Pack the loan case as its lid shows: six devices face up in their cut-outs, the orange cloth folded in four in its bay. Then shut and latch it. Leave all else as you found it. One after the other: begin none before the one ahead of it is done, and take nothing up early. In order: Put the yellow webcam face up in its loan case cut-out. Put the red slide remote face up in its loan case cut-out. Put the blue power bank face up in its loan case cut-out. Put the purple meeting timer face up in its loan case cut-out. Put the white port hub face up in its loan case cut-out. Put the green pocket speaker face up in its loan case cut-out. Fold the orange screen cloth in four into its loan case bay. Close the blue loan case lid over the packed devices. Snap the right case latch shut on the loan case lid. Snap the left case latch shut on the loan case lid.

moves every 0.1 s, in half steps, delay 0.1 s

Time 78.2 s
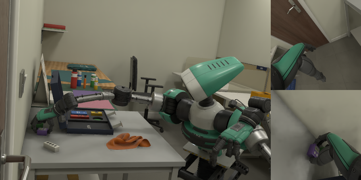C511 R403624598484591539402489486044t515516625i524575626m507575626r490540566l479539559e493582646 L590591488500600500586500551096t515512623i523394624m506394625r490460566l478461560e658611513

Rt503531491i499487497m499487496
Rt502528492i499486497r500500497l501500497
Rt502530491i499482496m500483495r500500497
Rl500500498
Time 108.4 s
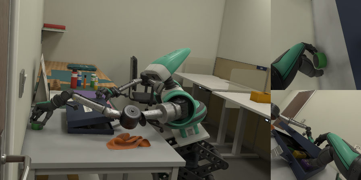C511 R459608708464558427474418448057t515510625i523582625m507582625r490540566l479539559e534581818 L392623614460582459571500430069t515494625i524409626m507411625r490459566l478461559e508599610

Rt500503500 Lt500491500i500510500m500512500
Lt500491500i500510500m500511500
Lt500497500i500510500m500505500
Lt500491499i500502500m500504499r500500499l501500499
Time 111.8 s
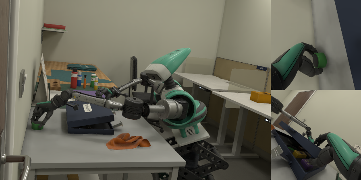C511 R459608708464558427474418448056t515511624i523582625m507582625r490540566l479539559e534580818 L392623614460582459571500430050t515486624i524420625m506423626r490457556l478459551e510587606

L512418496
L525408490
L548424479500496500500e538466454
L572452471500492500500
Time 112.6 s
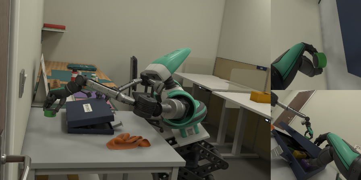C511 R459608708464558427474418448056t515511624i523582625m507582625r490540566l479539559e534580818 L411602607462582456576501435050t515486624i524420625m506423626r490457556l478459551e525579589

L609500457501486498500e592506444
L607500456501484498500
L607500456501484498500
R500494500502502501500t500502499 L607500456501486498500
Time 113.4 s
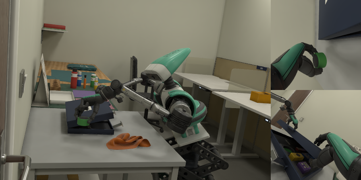C511 R457602708460560431470420448056t515511624i523582625m507582625r490540566l479539559e534580818 L456602589472582449588500452050t515486624i524420625m506423626r490457556l478459551e564587571

R484458496505514498500
R481460500506514496500
R468438495506522496500e468532482
R451418489508530495500e450512469
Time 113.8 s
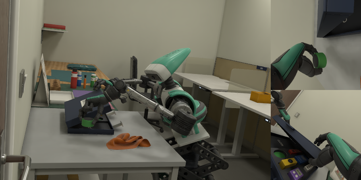C511 R454593707455564438462423448056t516511624i523582625m507582625r490540566l479539559e533587818 L459603588473582449588500453050t514486624i524420625m507423625r490457556l478459551e566587571

R433414484509534493500
R423420483509534493500t499502500
R414436479507532492500
R408450477506528494500
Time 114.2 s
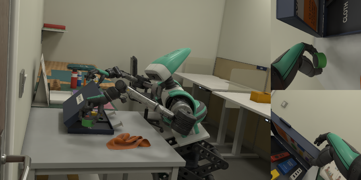C511 R441578705447570453447429453055t516511624i523582625m506582625r490540566l479539559e520586809 L459602588473582449589500453050t514486624i524420625m507423625r490457556l478459551e566587571

R403466475506518496500e445466429 Lt502472494
R399478474 L501500503
R400488477502502501500t499501500 L503502537500498500500
R406500479 L504506582500494500500
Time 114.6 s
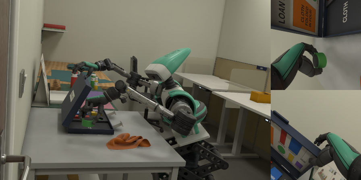C511 R421570700445574462438433459055t516512624i523582625m506582625r490540566l479539559e508580794 L459603588473582449589500453050t515486624i524420625m507423625r490457556l478459551e566587571

R413506481t498500500 L503508614500492500500
R423512485 L505508617500492500500
R448510492t497499500 L505504580
R477506498 L503500533
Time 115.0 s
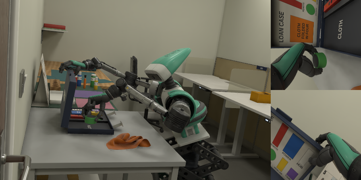C511 R403571696445575463438434458054t517513625i523582625m507582625r490540566l479539559e501579781 L460604608476582448591500458050t515486624i524420625m507423625r490457556l478459551e557585572

Rt496498500
hold
R497500501499500502500t495497499 L501500504
R480506497 L501502539500498500500e477486504
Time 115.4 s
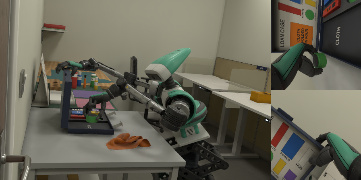C511 R401572695445575463438433459054t517513625i523582625m506582625r490540566l479539559e500580778 L460605612476582448591500458050t515486624i524420625m507423625r490457556l478459551e555584573

R460514492t495497499r499500500 L504506584500494500500e444474520
R448522490 L504508612499492502500e421472531
R450522492t494498500 L504510618500492500500e410470542
R460502494 L505510617500492500500
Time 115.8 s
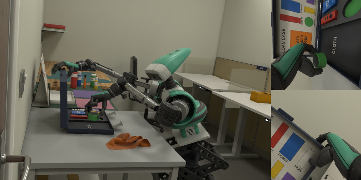C511 R394573694445575463438433459055t517512624i523582625m506582625r490540567l479539559e499580772 L461606626478582448592500461050t515486624i524420625m507423625r490457556l478459551e545580576

R474468495t493497500r500500499 L505506617500492500500
R506452502t492498499 L507508617500492500500
R541452510t492499499e513474541 L507506617500494500500e411472587
R565464519t496500499 L508508620500494500500e419476594
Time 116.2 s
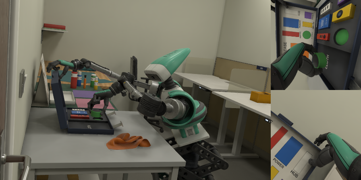C511 R389570692445575463437433459057t513510624i523582625m507582625r490540566l478539559e497578764 L461608650481582446594500467050t515486624i524420625m507423625r490457556l478459551e525575589

R577472523t503501500 L507508615500492500500e429480598
R577494547505502493500t505502501 L506506579e455486573
R571510579507504486500 L501502532e481496534
R568522599509506480500t502501500 Le499498504
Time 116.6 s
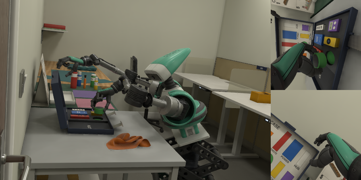C511 R403565699445575464437434459057t513510624i523582625m507582625r490540566l478539559e502575781 L462610672484582445596500472050t515486624i524420625m507423625r490457556l478459551e511571608

R566526605510508478500 L501500498
R566526607511508476500
R568526607511508476500
R568526607512508479500e561502567 Lt503472494
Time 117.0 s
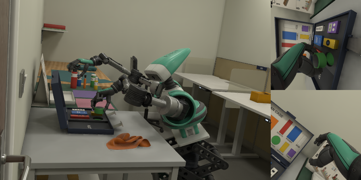C511 R417571720454584472426446460055t515511624i523582625m506582625r490540566l478539559e512576799 L462610672484582445596500471050t515486624i524420625m507423625r490457556l478459551e511570608

R566526607512508479500e563504561
R566524607510508478500e563506555
R564528606511508476500e561510548
R564528606511508476500e565512545
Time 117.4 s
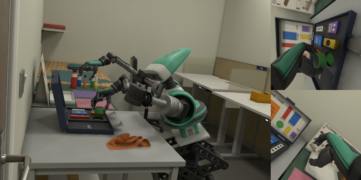C511 R431577742465592481417460461056t515511624i523582625m506582625r490540566l478539559e526578812 L462610672484582446596500471050t516486625i524420625m507423625r490457556l478459551e511570608

R566526607511508476500e566510541
R566526607512508479500
R564526606512508479500
R564526606510508478500
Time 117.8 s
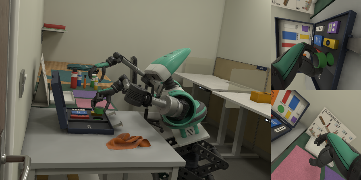C511 R445583765479597489409476465056t515511624i523582625m506582625r490540566l478539559e539581821 L462610672484582445596500471050t516486625i524420625m507423625r490457556l478459551e511570608

R566526607511508476500 Lt500471493i499514498
R566526607510508478500
R562526605510506478500
R544518573508504484500
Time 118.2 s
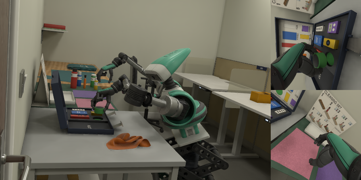C511 R459589787493600497405492470056t515511624i523582625m506582625r490540566l478539559e552584826 L462610672484582445596500471050t516486624i524420625m507423625r490457556l478459551e511570608

R518506532 Lt501472494i498513498
R503500503
hold
R499500496t500502500i501498500m500498500
